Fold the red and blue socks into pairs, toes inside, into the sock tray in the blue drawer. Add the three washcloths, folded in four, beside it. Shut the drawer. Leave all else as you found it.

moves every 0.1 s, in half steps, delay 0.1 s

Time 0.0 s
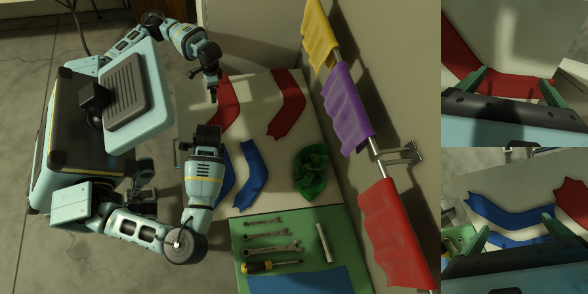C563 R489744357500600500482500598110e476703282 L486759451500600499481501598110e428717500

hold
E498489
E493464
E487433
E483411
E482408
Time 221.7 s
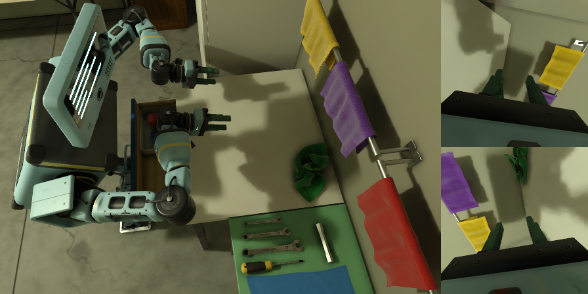C563 R505730393596526514474597496050e467707310 L494730446595526514526403504050e408718508

B515507500
B516507500
B516507500
B515507500
B515507500
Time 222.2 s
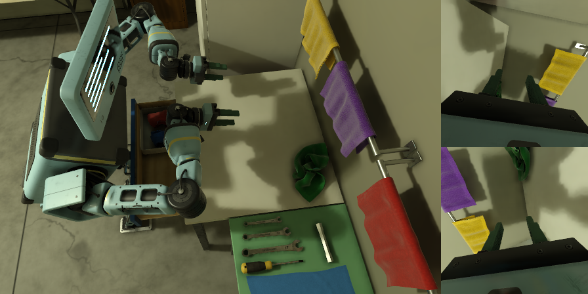C563 R512730398596526514474597496050e474707315 L501730452595526514526403504050e415718513

B514506500
B514506500
B513506500
B512506500
B512505500
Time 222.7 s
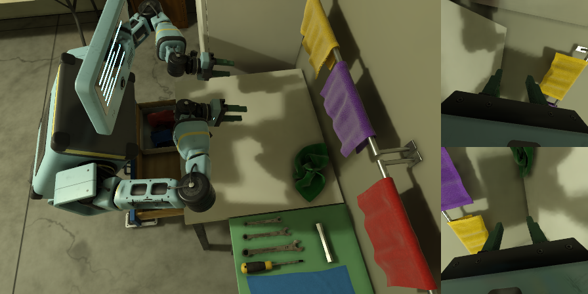C563 R519730403596526514474597496050e481707320 L508730456595526514526403504050e422718518

B511505500
B510505500
B509504500
B508503500
B506503500
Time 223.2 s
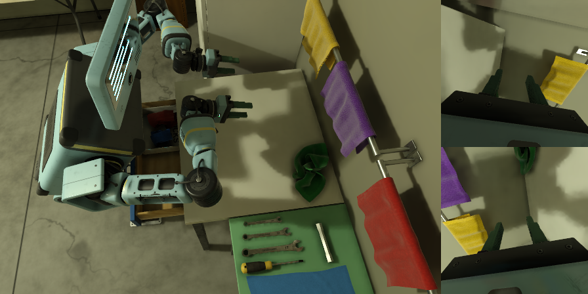C563 R524730407596526514475597496050e486707323 L513730460595526514526403504050e427718522

B505503500
B504502500
B503501500
hold
hold
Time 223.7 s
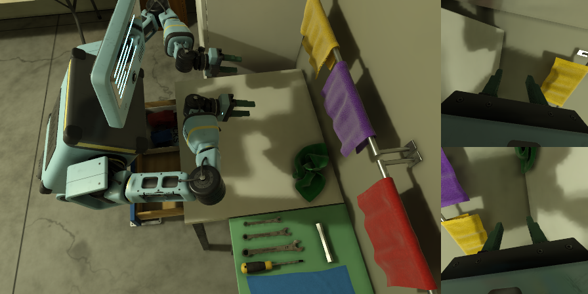C563 R526730408596526514474597496050e488707325 L515730461595526514526403504050e429718523

hold
E507503
E529513
E557527
E577536
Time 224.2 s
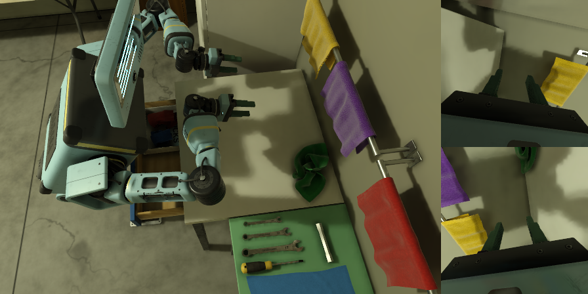C563 R526730408596526514474597496050e489707325 L515730461595526514526403504050e429718523

E575536
E552525
hold
hold
hold
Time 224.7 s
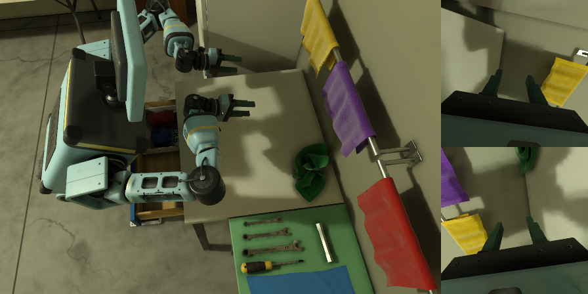C563 R526730408596526514475597496050e489707325 L515730461595526514526403504050e430718523

hold
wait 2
R510496503502500494500 L512494503502500494500
R522490509502500486500 L525488505502500486500
R535484515502498478500 L541484508502500478500
R542480519504498472500 L551478511504500472500
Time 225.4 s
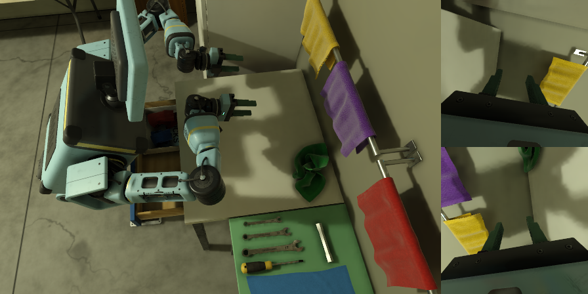C563 R527729408596523514477597497050e489707325 L516729462596523515523403503050e430719523

R547478518505498470500 L553474512505500470500
R545476517505498470500e501504517 L551474511503500470500e509512497
R544476515505500470500e499504516 L551472511505500468500e515514490
R540474514505500470500e501506519 L547472510505500468500e512510493
R540476514505498470500e501510517 L545474511505500470500e519522485
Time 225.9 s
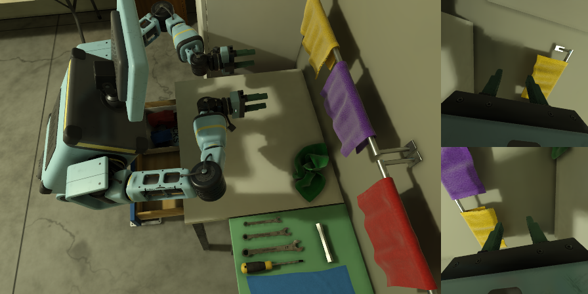C563 R540722413599494516506600501050e489709329 L531721465599494515494400499050e434723521

R538474513505498470500e501508517 L543470511505500470500e516524488
R538476511505498475500e501508517 L541474508504502474500e520522483
R537474509504498480500 L539474508502502480500e520508483
R535476510503498484500 L539474508503500482500
R535476510503500484500 L539472508503500482500
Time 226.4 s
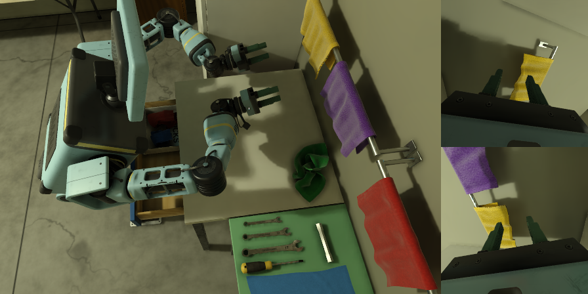C563 R551716416594470516530595505050e489711334 L543715468594470514470405496050e439728517

R535476508503500484500 L538474507503500484500
R533476508503498484500 L535474508503500484500
R531476507503498484500 L533474508503500484500
R537478509503500484500 L541472508501500484500
R498514499498500506500 L510510503499500502500 B500500500
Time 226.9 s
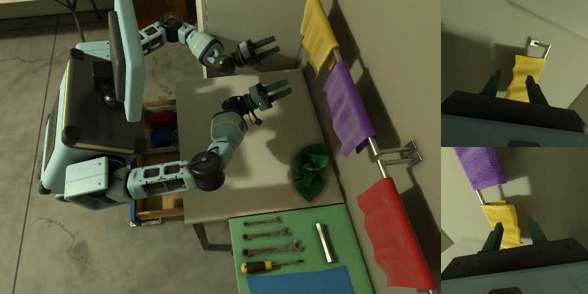C563 R558709418589456516543590508050e489713339 L550708469589457513458410493050e443729512

hold
R494514498
hold
hold
L502506499
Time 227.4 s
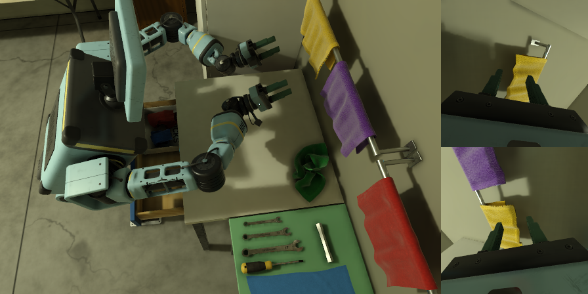C563 R558709418589457516542590507050e489713338 L550708469590457513458410494050e443729512

L497506495
L494506492
L492504491
hold
hold
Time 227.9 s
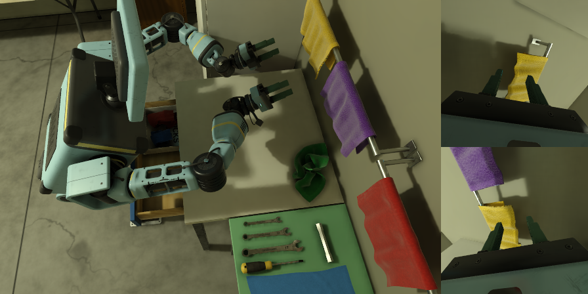C563 R559710418589457516542590507050e489713338 L549709468590458513459409494050e443730512

hold
hold
R501500498
R502500494 L503500497500502500500 B500498503
R503500490500502500500 L509500492 B499496506
R506500487500506500500 L513500485500504500500 B499493510
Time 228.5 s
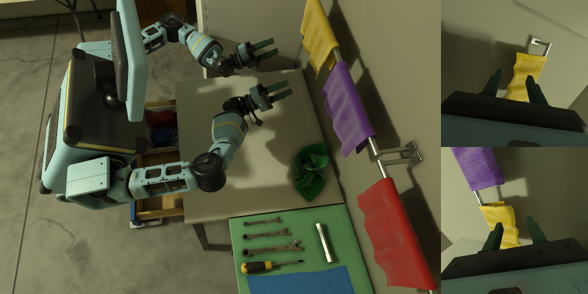C563 R558710418589457516542590507050e489713338 L549709468590458513458409494050e442729512

R505500483500506500500 L514500481500506500500 B498491514
R507500479500506500500 L519500481500506500500 B498489517
R509500473502508501500 L522500478500508500500 B498488519
R509500474502508501500 L523500476500508500500 B498487520
R509502474500508500500 L523500477500508500500 B497486521
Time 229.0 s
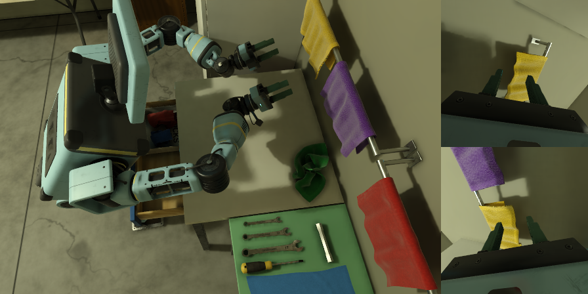C563 R558710418589457516542590507050e492714337 L549709467590458513458409494050e439730508

R511500472500510500500 L523500474500510500500 B497486522
R509500471500510500500e500494494 L523500475500510500500 B497486522
R508500475500508500500 L523500477500508500500 B498487521
R508500477500506500500 L522500479500506500500e515492485 B498488519
R509500480500506500500 L520500480500506500500 B498490516
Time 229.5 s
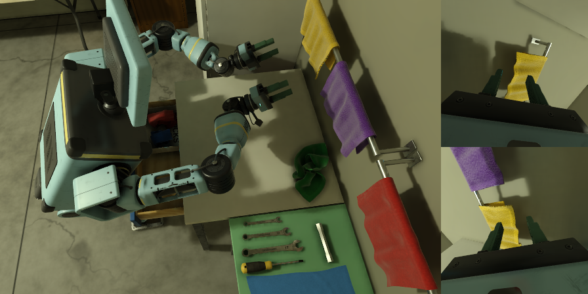C563 R558710418589457516542591507050e497713337 L549709467590458513458409494050e434731501

R506500483500506500500 L514500484500506500500 B498491513
R503500488 L510502489 B499493510
R504500493500502500500 L507502495500502500500 B499496507
hold
hold
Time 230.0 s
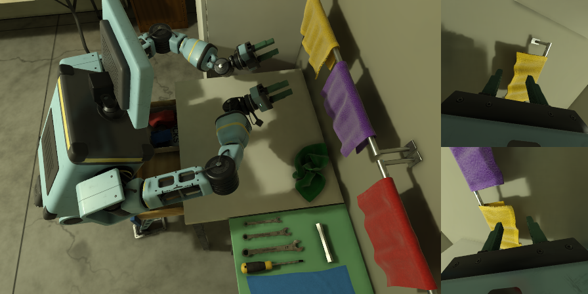C563 R559710418589458516542591508050e499713336 L549709467590458513458409494050e431730497

hold
hold
R504496500501500498500 L506496501501500498500
R510490503501500494500 L513490505501500494500
R516486504502500492500 L521484506500500491500
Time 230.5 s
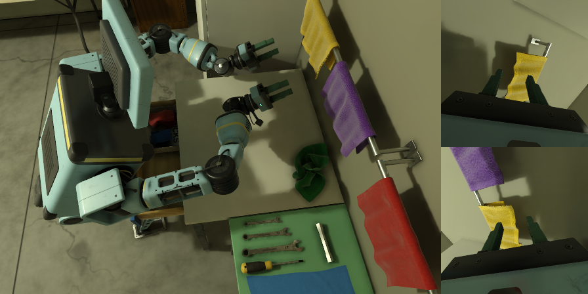C563 R559710419589457516542590508050e499713336 L549709467590458513458409494050e432730496

R521482504501500489500 L526480506501500489500
R523480503502500487500 L528476507502500487500
R522480505502500487500 L528476507502500487500
R522480505501498489500 L529476508502500487500
R521480504501498489500 L529478508502500487500
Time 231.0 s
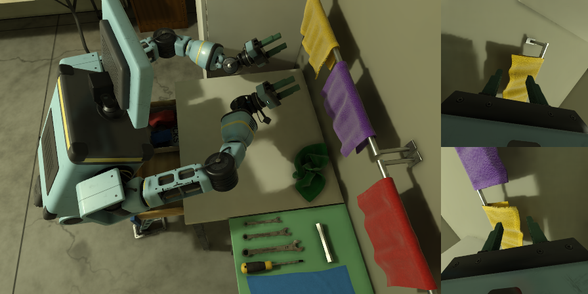C563 R564705419585449515550586509050e499714339 L555704469585449513450414493050e437731490

R523478503502500487500 L529478506502500487500
R521480504504500488500 L528478507503500490500
R516486504502500492500 L521482506502500492500
R512490504501500494500 L513488505501500494500
L506494501
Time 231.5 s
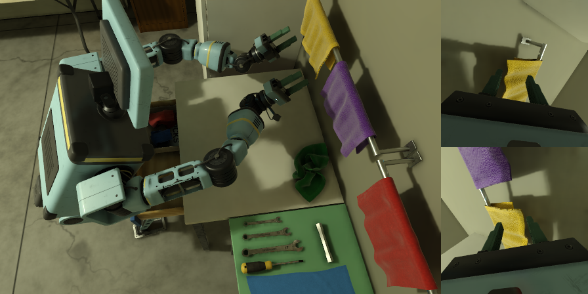C563 R569700421579440515559580511050e498716343 L563698472579440512441420491050e444730481

L504498502
hold
hold
R504496500 L504498502
R511492501 L508494502
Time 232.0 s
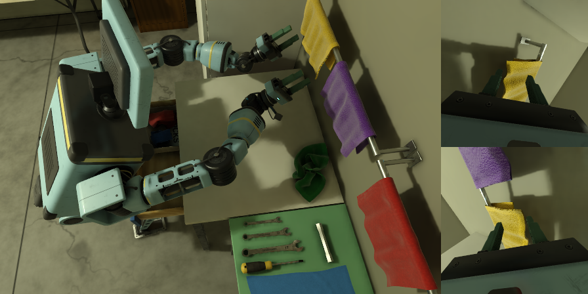C563 R570699421578439514560579511050e497716344 L564697472578439511439421491050e445729479

R514488503 L514488503
R519486503 L518486505
R521486504 L520484506
R521486504 L520484506
R520486506 L520486506
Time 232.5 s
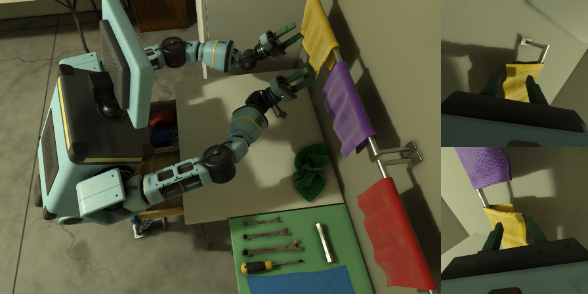C563 R574696422578438514560579511050e497716346 L568694473578439511439421491050e448727474

R519486503e495496518 L521488504
R515488501e495494513 L516488504
R510490503e496496512 L510490503
R506496501 L505496503
hold
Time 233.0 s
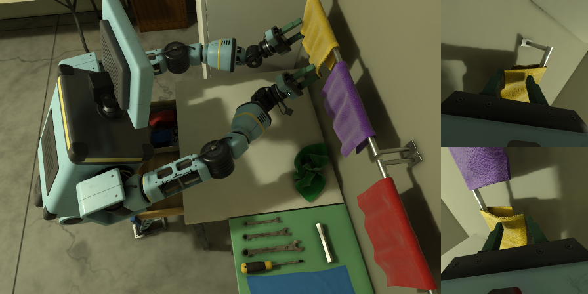C563 R579692422577438514561579511050e495715350 L572690474578438511439421491050e452724464

hold
hold
R502502501500500500490 L500502500498500499490
R504506500500500500490 L504504502498500499480
R504508500500500500490 L506508501
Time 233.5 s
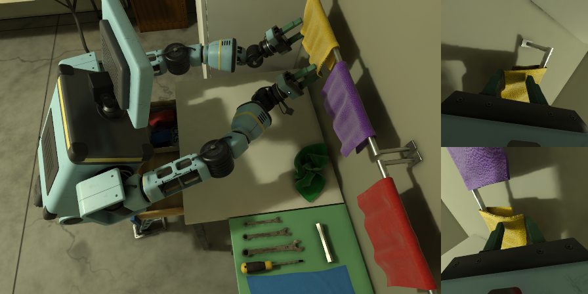C563 R579692423578438514560579511040e495715350 L572690474578438512439421491050e452724463

R504506502500500500490 L504508500500500500470
R504504502500500500490 L504506500
R504506502500500500490 L504502502500500500462
R504506500500500500490
R504506502500500500490 L500500500
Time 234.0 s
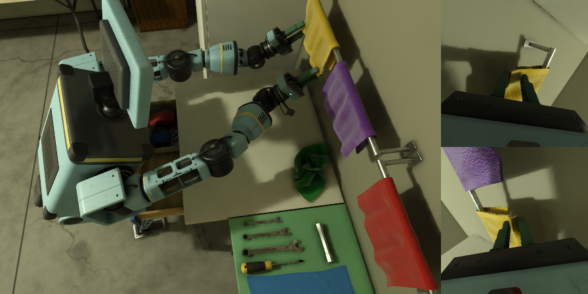C563 R580694423578439514560579511016e495717352 L573692474578438512439421491020e455725454

R504504502
hold
hold
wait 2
R500500500500500500503
hold
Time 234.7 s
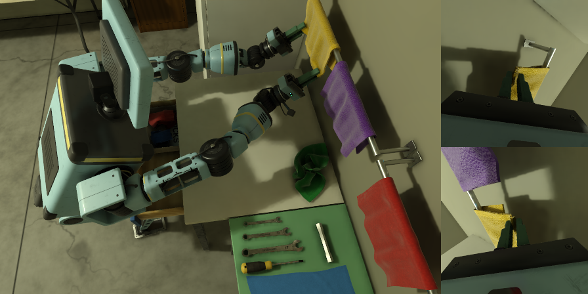C563 R581695423578438514560579511009e494718353 L573692474578438512439421491012e455725454

hold
R500500500500500500497
hold
R500500500500500500494 L500500500500500500494
R500500500500500500495 L500500500500500500494
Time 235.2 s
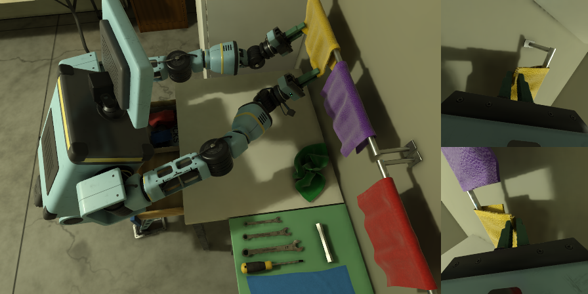C563 R581695423577438514560579511005e494718353 L573692474578438512439421491011e455725454

hold
hold
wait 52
R495500497499502502500 L499512502500498504500
R488500496498502504500 L491510500499498506500
R480500494498502508500 L476502499499500506500
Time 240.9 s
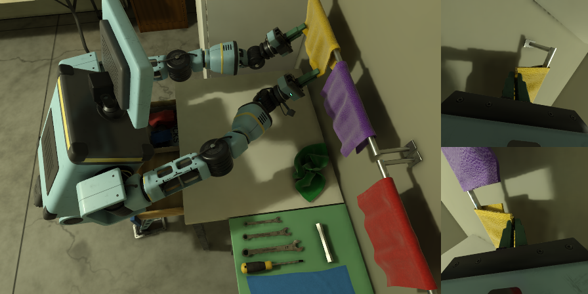C563 R581695423578439514560579511005e495717352 L574693474579439512440421491004e454725458

R472498493498502513500 L468498493500500509500
R468496488498502513500 L463502493500500513500
R467498490498502513500 L464504491500500513500
R467500490498502513500e504472471 L466504492498500513500
R467498490497502514500 L467504490498500513500e471506544
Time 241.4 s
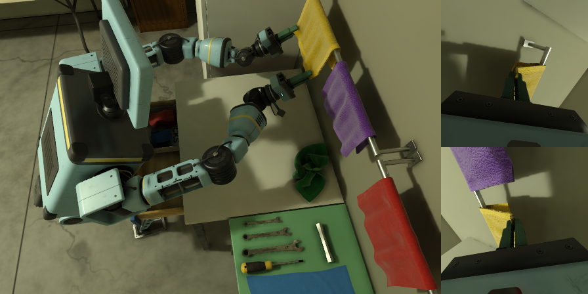C563 R573695421584447514552585508005e497712343 L566694473584447513448415492004e444728481

R467496490497502514500 L464502491499500515500
R466498492497502514500 L464504491499500515500
R465496489498502517500 L463500490498500517500
R463498488497500519500 L463500490497500519500
R463496488496500521500 L461496489496500521500
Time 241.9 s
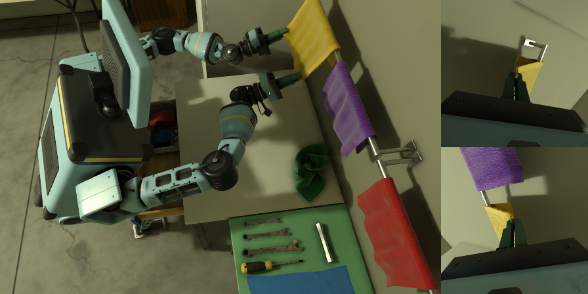C563 R564694418590460514540591506005e498706336 L556695470590460515460408494004e436726492

R463494488496500521500 L462496487498500521500
R462494487498500521500e496474478 L462496487498498521500e473452522
R462494487498500521500e495474479 L460494486496498521500
R462492487496498521500e495476484 L458492485496500521500
R462492487496498521490e495478484 L459492488496500521500
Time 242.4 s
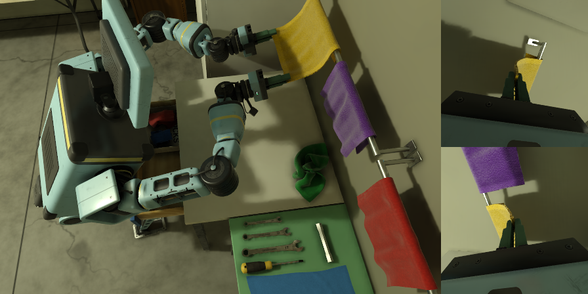C563 R554693415596478515522598503004e497700329 L545693467596478516478403496004e428716499

R463492485496500521500 L460490486496498521500
R462492487496500521500 L460492486497498523500
R462490487497500523500 L460492486497498523500
R460490486497500523500 L459490488495498522500
R460488486495500522500 L458488485495500522500
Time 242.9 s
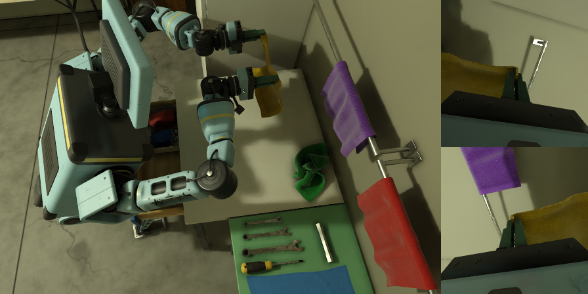C563 R543691411599497517503600500004e496695325 L534691463598498518498400499004e421705502

R462488487495500522500 L457488487495500522500
R463492485497498523500e491476491 L460492486495498522500e479460496
R464496486497498523500 L463496485497498523500
R465498484496500525500 L463498484496498525500e491476495
R466504483495500527500 L466502483495498527500e503492495
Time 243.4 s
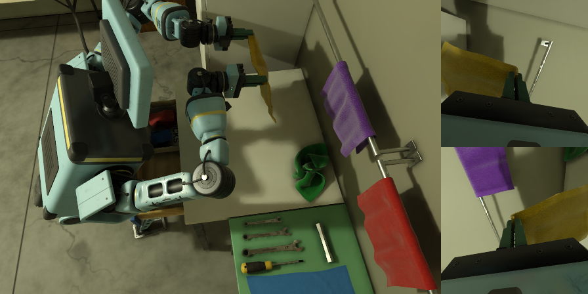C563 R533689407597518518482598497004e494689323 L523689459597518518518402503004e416695502

R469506482494500529500 L469508482494500529500e507490490
R472508479493500530500 L472508481493500530500e508488488
R478506482495500527500 L477506484496500525500e513494488
R484506487497500519500 L484504487497500519500e514500489
R492504494497502510500 L490504493497500510500
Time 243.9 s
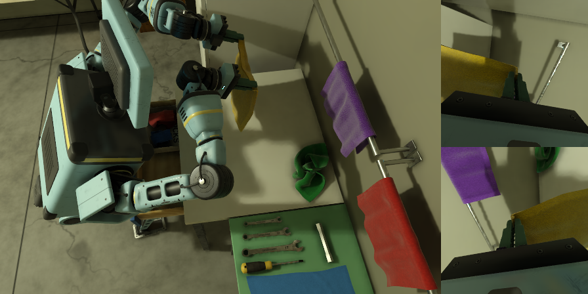C563 R524690403589542517458591492004e493687321 L515690455589543517542409507004e418692500

R496502498
R497498501499500502500
hold
hold
hold
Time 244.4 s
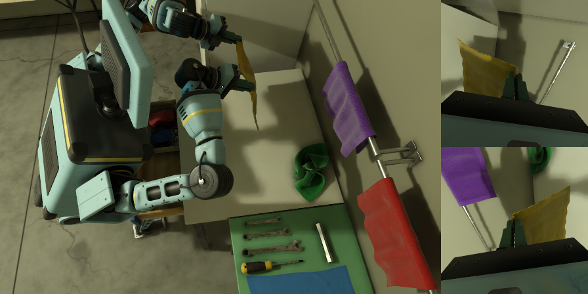C563 R523690402587547516454588491004e492687321 L514690454587547516546412508004e419693499

L502500501
hold
L502500501
hold
hold
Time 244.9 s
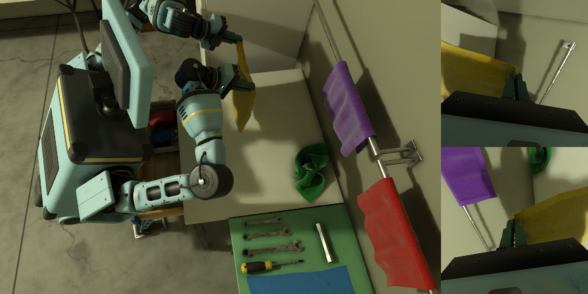C563 R523690402587547516454588491004e492687321 L514690454587546516546411508004e419693499

hold
B497500498
B486501490
B470502478
B456504467
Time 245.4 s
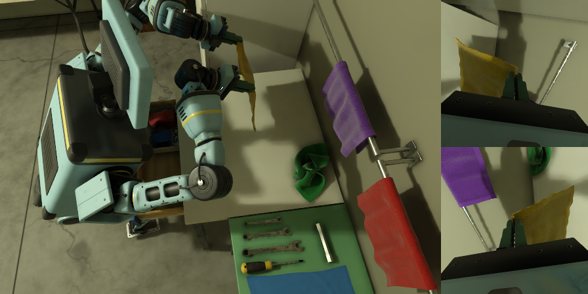C563 R522691400587547515454588492004e490687319 L514691452587547515546412508004e418693498

B447505461
B445505459
B449505462
B458504469
B472502479
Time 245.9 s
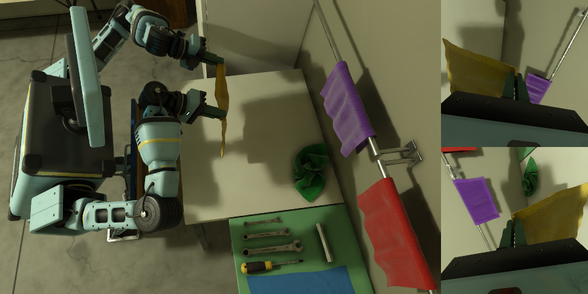C563 R498690373589546503454589498004e456687298 L496690425589546503546411502004e410693484

B489501491
hold
hold
hold
hold
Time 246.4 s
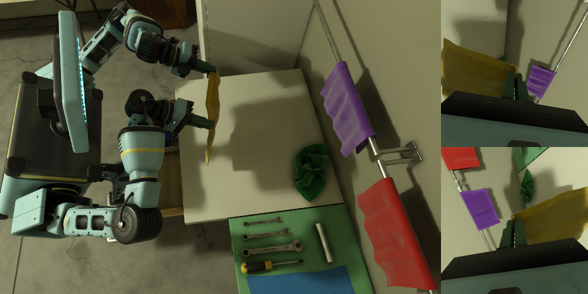C563 R492691367588547499453588500004e446687293 L493691419588547500547412500004e407693481

hold
hold
hold
hold
E500501
